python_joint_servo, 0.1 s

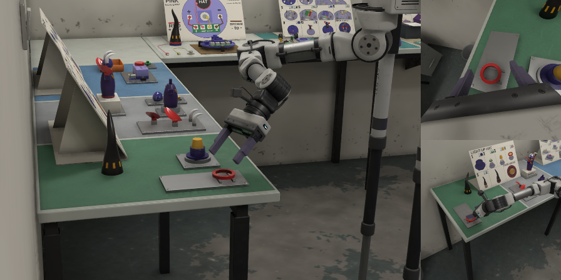R joints 33 79 -96 122 -147 69 70, 739 280 869, 66 37 -66, 49 -87 0, 81. Torso joints 611. Base. Camera 1116 1908 1455, -19 -93 -31, -98 20 1
arm.servo_j([0.571, 1.385, -1.680, 2.131, -2.573, 1.201, 1.214])
arm.gripper.move(0.081)
torso.move(0.611)
base.move(0.000, 0.000, 0.000)

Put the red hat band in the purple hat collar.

arm.servo_j([0.558, 1.380, -1.683, 2.127, -2.577, 1.196, 1.209])
